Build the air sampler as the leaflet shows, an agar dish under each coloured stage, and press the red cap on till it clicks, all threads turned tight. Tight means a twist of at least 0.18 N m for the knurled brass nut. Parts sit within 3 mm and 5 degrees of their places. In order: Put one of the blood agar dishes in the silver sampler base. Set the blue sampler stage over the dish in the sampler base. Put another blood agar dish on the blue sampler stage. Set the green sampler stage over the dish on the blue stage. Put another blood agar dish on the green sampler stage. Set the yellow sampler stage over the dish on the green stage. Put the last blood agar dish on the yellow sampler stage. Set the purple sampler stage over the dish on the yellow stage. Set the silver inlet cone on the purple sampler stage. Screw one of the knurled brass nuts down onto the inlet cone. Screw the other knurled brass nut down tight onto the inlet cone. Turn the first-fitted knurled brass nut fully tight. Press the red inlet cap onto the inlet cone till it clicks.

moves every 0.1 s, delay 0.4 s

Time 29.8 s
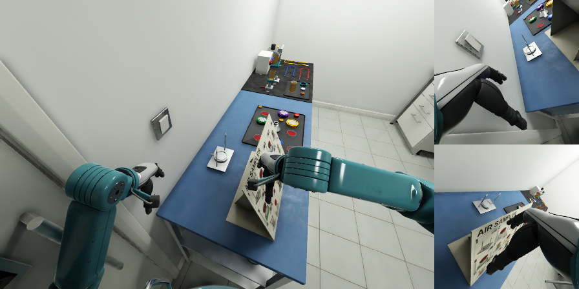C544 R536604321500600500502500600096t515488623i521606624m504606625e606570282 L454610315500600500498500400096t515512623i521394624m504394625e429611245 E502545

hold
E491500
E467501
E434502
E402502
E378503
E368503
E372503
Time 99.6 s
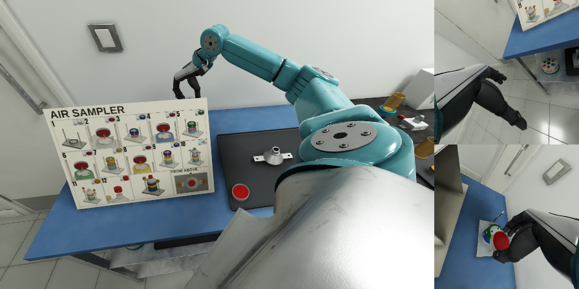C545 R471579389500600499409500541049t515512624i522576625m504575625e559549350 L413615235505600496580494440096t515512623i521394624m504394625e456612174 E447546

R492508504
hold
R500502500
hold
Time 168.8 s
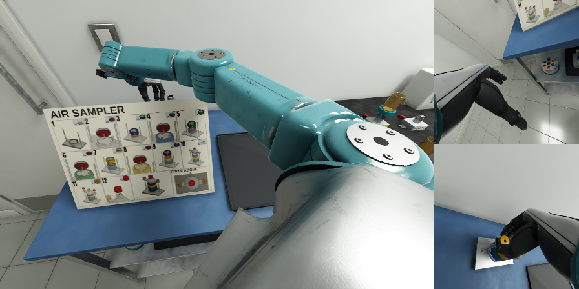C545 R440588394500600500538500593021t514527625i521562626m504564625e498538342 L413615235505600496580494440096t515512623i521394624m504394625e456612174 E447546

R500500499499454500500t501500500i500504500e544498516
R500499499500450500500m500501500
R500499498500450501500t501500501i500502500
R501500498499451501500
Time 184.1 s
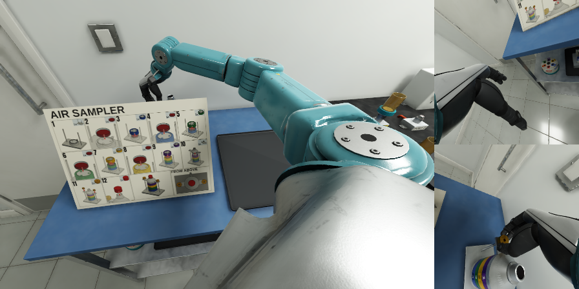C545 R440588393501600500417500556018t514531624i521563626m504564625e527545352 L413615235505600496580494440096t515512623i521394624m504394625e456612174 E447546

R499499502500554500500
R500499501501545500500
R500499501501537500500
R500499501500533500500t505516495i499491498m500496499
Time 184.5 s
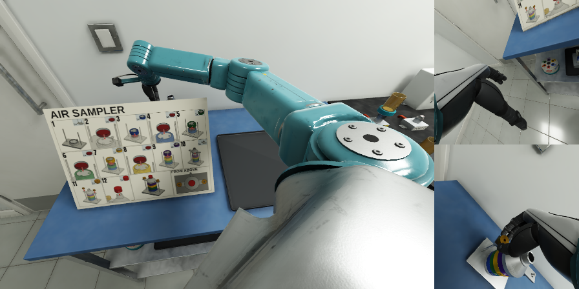C545 R440588393500600500480500598018t514530624i522563625m504563625e518545350 L413615235505600496580494440096t515512623i521394624m504394625e456612174 E447546

R500499501500522500500
R500499500500509500500
hold
hold
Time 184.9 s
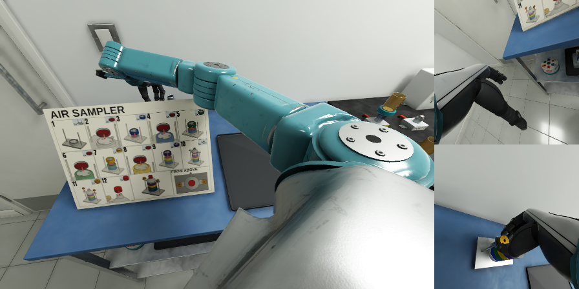C545 R440588393500600500542500591018t514530624i521562625m504563625e499544342 L413615235505600496580494440096t515512623i521394624m504394625e456612174 E447546

R500500501500499500500t503513496i499491497m501497498
R500500501500496500500t501505499i500496499m500499500
R500500501500488500500t500499500i500501500m500501500
R499500500499477500500e531503521
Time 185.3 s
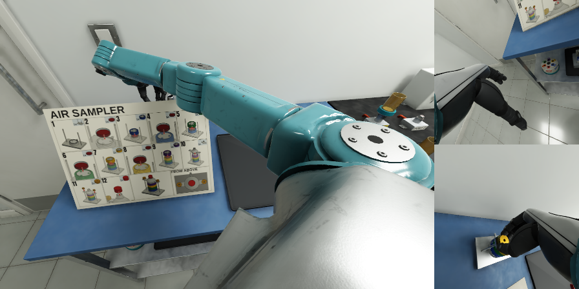C545 R440588393500600500554500584018t515530624i521563626m503563625e490542336 L413615235505600496580494440096t515512623i521394624m504394625e456612174 E447546

R499500499499462500500t500499500i500502500m500502500
R501500499499450500500t500499500i500503500m500502500
R502501498499445500500t500497500i500503500m500503500
R502501498499444500500e549501516
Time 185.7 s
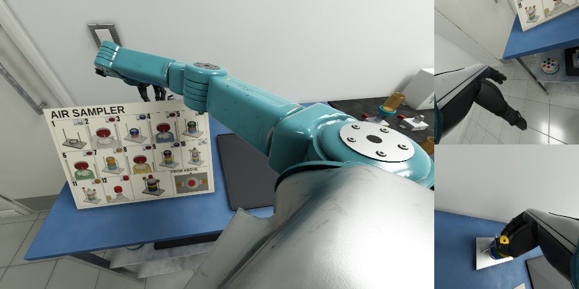C545 R440588394500600501544499590021t515528625i521564626m503564625e494543339 L413615235505600496580494440096t515512623i521394624m504394625e456612174 E447546

R501500498499444500500i500501500
R501499499499446501500t500500499i500501500
R501500499499449501500t500501500
R501500500500453501500
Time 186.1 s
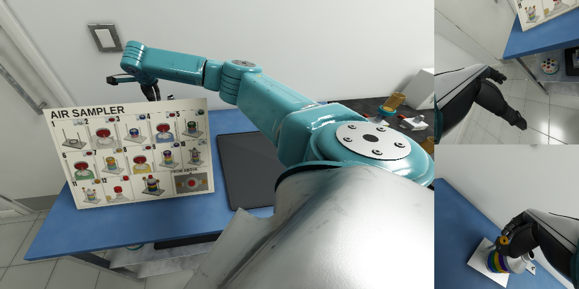C545 R439588393501600500474500597026t515526625i521567626m503567625e514545349 L413615235505600496580494440096t515512623i521394624m504394625e456612174 E447546

R501500500500456501500
R500499501500459501500
R500500501500460500500m501500500
R500500500500469500500
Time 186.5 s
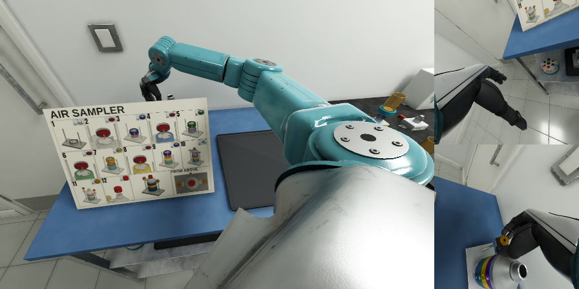C545 R440588392501600500414501551027t515526624i521568626m503568625e526545352 L413615235505600496580494440096t515512623i521394624m504394625e456612174 E447546

R500500499500485500500
hold
hold
hold
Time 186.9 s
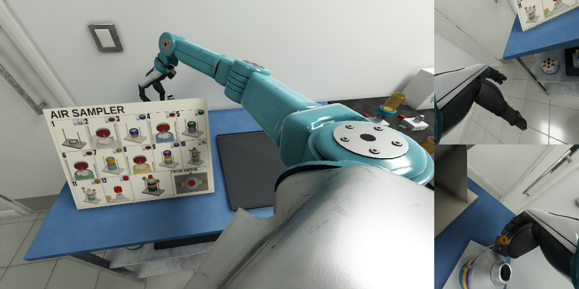C545 R440587393500600500400500495027t515526624i521568626m504568625e518546350 L413615235505600496580494440096t515512623i521394624m504394625e456612174 E447546

hold
R500500500500502500500t500503500i500496500m500497500
R500500500500505500500t500505500i500494500m500495500
R500500500500512500500t500505500i500494500m500495500
R500500500500520500500t500501500i500498500m500499500
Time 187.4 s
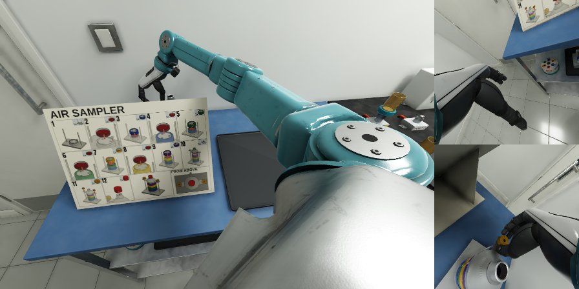C545 R440588393500600500401500488027t515526625i521568626m504568625e514545349 L413615235505600496580494440096t515512623i521394624m504394625e456612174 E447546

R500501500500531500500t501507498i500496499m500499499e531500506
R499501500500540500500t502513496i499493497m500497498
R499500500500545501500t502516495i499490496m500495498
R499500500500547501500
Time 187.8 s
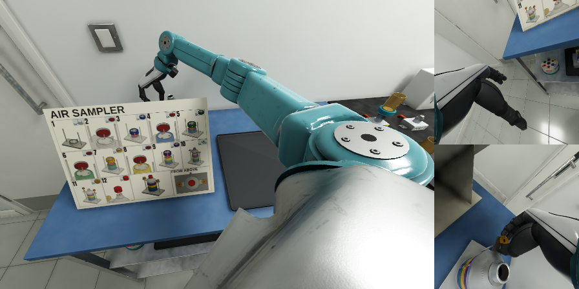C545 R440587393501600500400500497021t515528625i521564626m504564626e517546350 L413615235505600496580494440096t515512623i521394624m504394625e456612174 E447546

R499500501500549500500i499489497m500494498
R498500501500553500500
R499500502500556501500
R499500502501556501500
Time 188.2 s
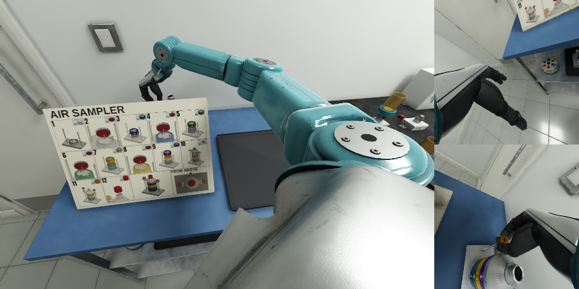C545 R440588393501600500413501549018t515530624i521563625m504564625e527545352 L413615235505600496580494440096t515512623i521394624m504394625e456612175 E447546

R500499502501553500500
R500499501500545499500
R500500501500537500500
R500500501500533500500
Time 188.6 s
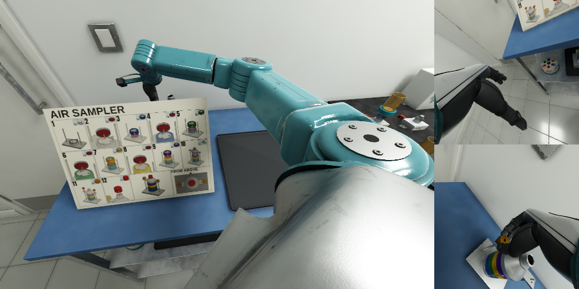C545 R440588393500600499470501596018t515530624i521563625m504563625e518544350 L413615235505600496580494440096t515512623i521394624m504394625e456612175 E447546

R500499500500522500500t503516495m500496499
hold
hold
R500500500500500500500
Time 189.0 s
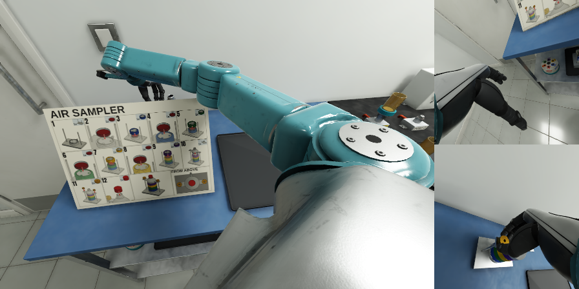C545 R440588393500600500537500593018t514530624i521562625m504563625e499543342 L413615235505600496580494440096t515512623i521394624m504394625e456612174 E447546

R500500500
hold
Rt502513496i500492497
R500499500500499500500t501506499i500496499m500498499
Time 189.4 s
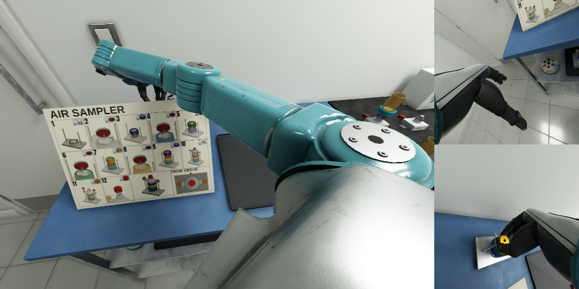C545 R440588393500600500554500584018t515530624i521562625m504563625e490542336 L413615235505600496580494440096t515512623i521394624m504394625e456612174 E447546

R500499500500498500500t500499500i500501500m500501500
R500500500500490500500t500499500
R500500500500480500500t500499500i500502500m500502500
R500500500500465500500t500498500i500502500m500502500e545505527
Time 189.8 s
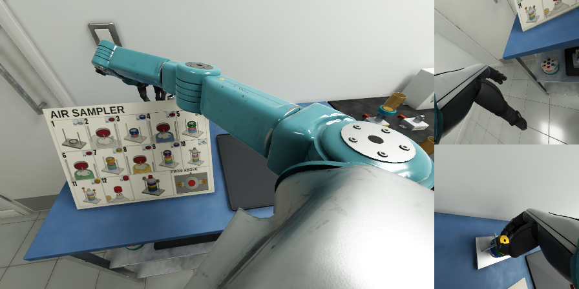C545 R440588393500600500554500584018t515530624i521563625m504563625e490542336 L413615235505600496580494440096t515512623i521394624m504394625e456612174 E447546

R500500499500453500500t500497500i500502500m500503500
R501501498499446500500
R501500498499444500500i500502500
R501500499499445500500t500501500e543501510
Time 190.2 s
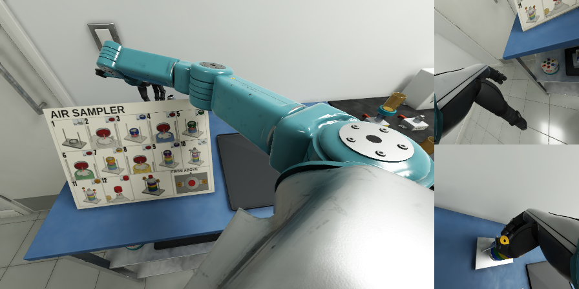C545 R439587393500600500535500594023t515528624i521565626m504566626e497543341 L413615235505600496580494440096t515512623i521394624m504394625e456612174 E447546

R501500499499446500500t500501500
R501500500500449501500
R501500501500453501500
R501500501499456501500
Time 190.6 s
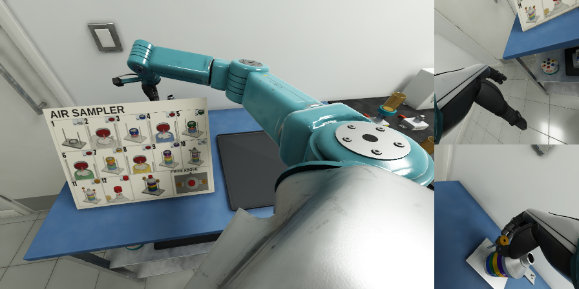C545 R440588393501600500458500591028t515525624i521567626m504568626e518545350 L413615235505600496580494440096t515512623i521394624m504394625e456612174 E447546

R500499501499458501500
R500500501500460500500
R500500500501467500500
R500500499501482500500
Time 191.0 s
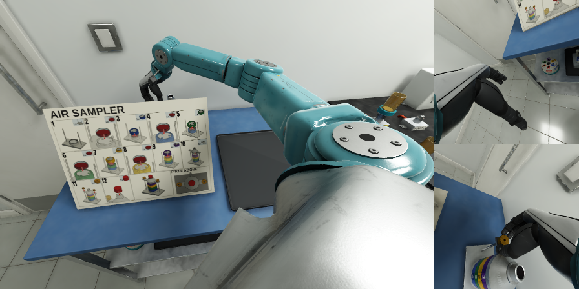C545 R440588393501600500408501540027t515526624i521568626m504568626e527546352 L413615235505600496580494440096t515512623i521394624m504394625e456612174 E447546

R501500500500494500500
R501500500
hold
R500501500501501500500t500505500i500494500m501495500
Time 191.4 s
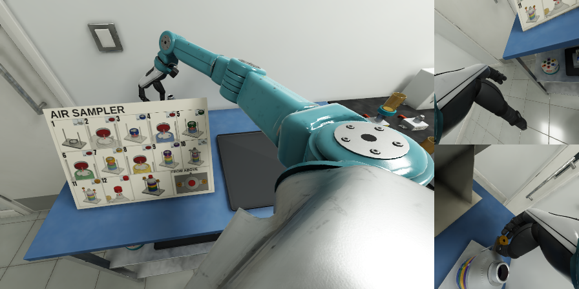C545 R440587393500600500401500490027t515526624i521568626m504568626e516545350 L413615235505600496580494440096t515512623i521394624m504394625e456612174 E447546

R500501500501503500500m501494500
R500500501500507500500t500505500i500494500m500494500
R500500501500515499500t501504499i499497499m500499499
R500501500500524499500t501510497i499494498m500498498e526502506
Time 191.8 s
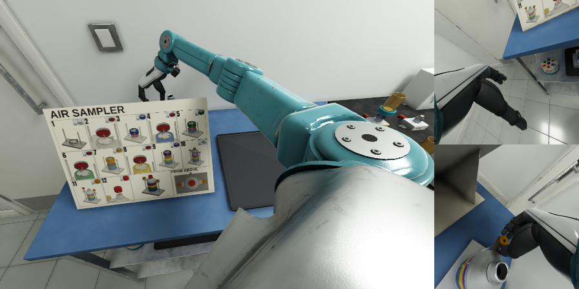C545 R440587392500600500401500487027t515526624i521567626m504568626e514545349 L413615235505600496580494440096t515512623i521394624m504394625e456612174 E447546

R500501500500534500500t502516495i499490496m500496497
R499500500500541501500
R499500500500546501500
R499500501500548501500
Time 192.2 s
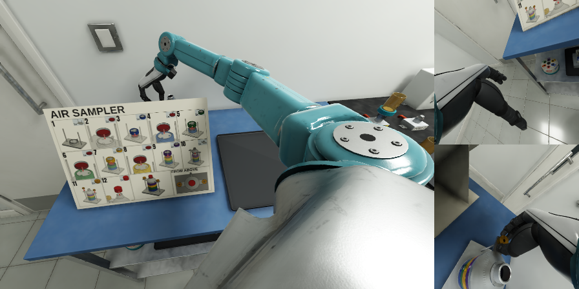C545 R440588393501600500400501504020t515529625i521563626m504564626e518546350 L413615235505600496580494440096t515512623i521394624m504394625e456612175 E447546

R499500501500550500500
R499500501500553500500
R499500502500556501500
R499499502501557501500
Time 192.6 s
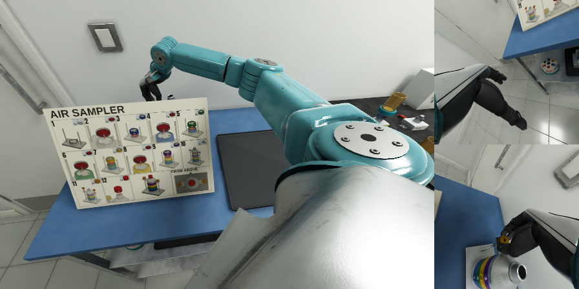C545 R440588392501600500420501560018t514531624i521563625m504564625e527545352 L413615235505600496580494440096t515512623i521394624m504394625e456612175 E447546

R500499502501551500500
R500499501500542500500
R500499502500535500500
R500499501501530500500
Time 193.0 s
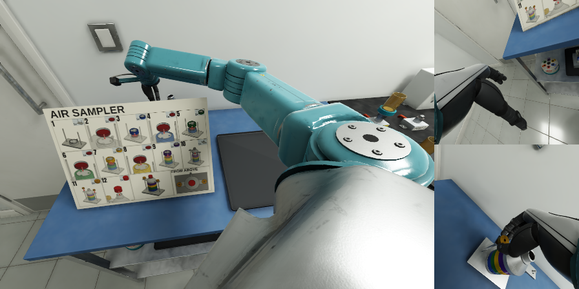C545 R440588393500600499487500599018t514530624i521563625m504564625e517545350 L413615235505600496580494440096t515512623i521394624m504394625e456612175 E447546

R500499500501518499500
hold
R500499500500500500500
hold
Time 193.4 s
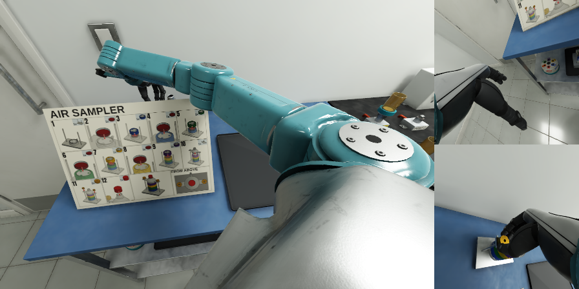C545 R440588393500600500545500589018t514530624i521562625m504564625e497543341 L413615235505600496580494440096t515512623i521394624m504394625e456612175 E447546

Rt502510497i500493498m500497499
R501500500500499500500t501503500i500498500m500499500
R500500500500496500500t500499500i500501500m500501500
R500500500500487500500t500499500i500501500m500501500
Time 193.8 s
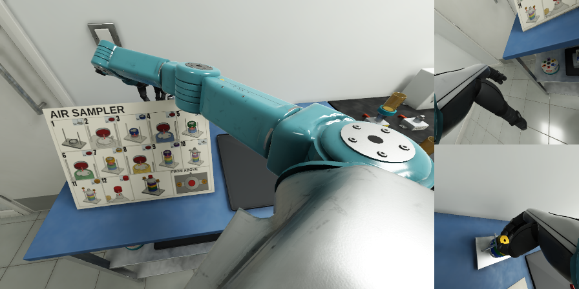C545 R440588393500600500554500584018t514530624i521562625m504564625e490542336 L413615235505600496580494440096t515512623i521394624m504394625e456612174 E447546

R500500500500476500500t500499500i500502500m500502500e534503523
R500500500500463500500t500498500i500502500m500502500
R501500499499454500500
R501500498499450500500
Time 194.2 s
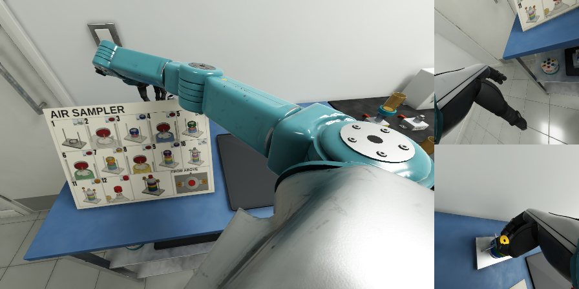C545 R440588393500600500550500586021t514528624i522564626m503565625e491542337 L413615235505600496580494440096t515512623i521394624m504394625e456612175 E447546

R501500498499449500500
R501500499499449500500i500501500
R501500500500449501500t501500500e530500507
R500500500500450501500
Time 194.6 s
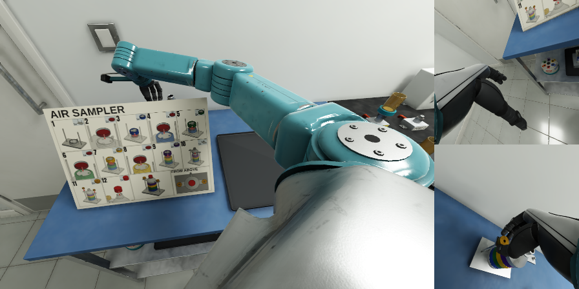C545 R440588393500600500496500600025t514526624i522566626m503567625e509544347 L413615235505600496580494440096t515512623i521394624m504394625e456612174 E447546

R501500500499452501500t501499500i499501500m501501500
R501500500499454500500
R501499501500455500500
R500500500500467501500
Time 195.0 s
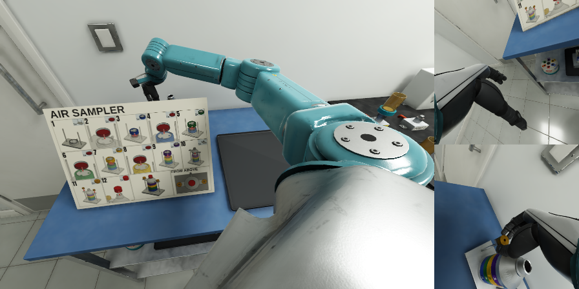C545 R440588393501600500429500570026t514526624i522567626m503567625e525546352 L413615235505600496580494440096t515512623i521394624m504394625e456612174 E447546

R499500499500485501500
hold
hold
hold
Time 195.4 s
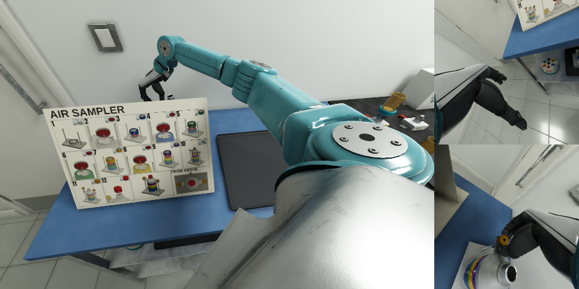C545 R440587393501600500401501512028t515526624i521568626m504568625e523546351 L413615235505600496580494440096t515512623i521394624m504394625e456612174 E447546

hold
R500500501
hold
R500500501
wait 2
R500500500500501500500t500501500i500498500m500499500
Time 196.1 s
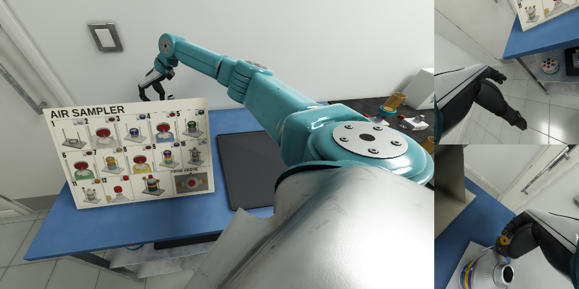C545 R440588393500600500400500505028t515526624i521568626m504568625e520546351 L413615235505600496580494440096t515512623i521394624m504394625e456612175 E447546

R500500500500505500500t500505500i500494500m500495500
R500500500500513500500
R500500500500521500500t500505500i500495500m500495500
R500501500500531500500t501502499i500497499m499500500
R500501500500539500500t502508498i500493498m500499499
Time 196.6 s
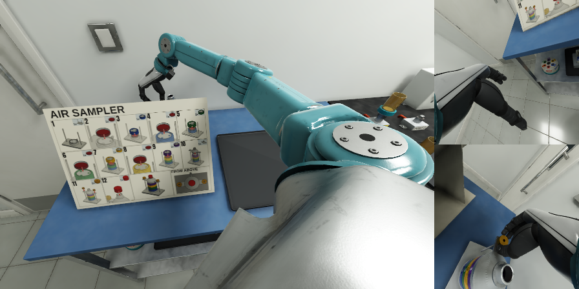C545 R440587393500600500400500507026t515526624i521567626m504567625e520546351 L413615235505600496580494440096t515512623i521394624m504394625e456612174 E447546

R500501500500545500500t502514496i500490496m500497498
R499500500500549500500t502516495i499488496m500495498
R499500501500551500500
R499500502501552501500
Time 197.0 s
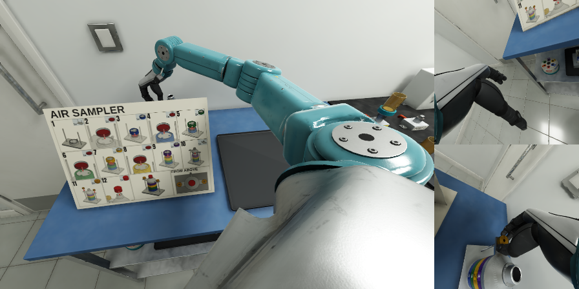C545 R440588393501600500409500542021t515528624i521564626m504564625e526547352 L413615235505600496580494440096t515512623i521394624m504394625e456612175 E447546

R499500502501552500500
R499500502500551500500t502513497i500490497m501497499
R500500501500546500500t503514496e453492481
R500499501501539500500
